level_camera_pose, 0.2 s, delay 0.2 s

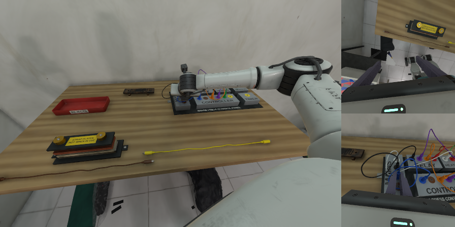R 70 381 581, 3 68 73, 100 1 -5, 12. L -449 151 60, 0 100 0, 88 0 48, 128. Base. Head -29 42. Camera 438, 0 66 75, 100 0 0
R517595395503568573600501495012 L388538265500600500588500548128 B500500500 E500500

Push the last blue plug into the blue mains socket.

R517595395503568573600501495027
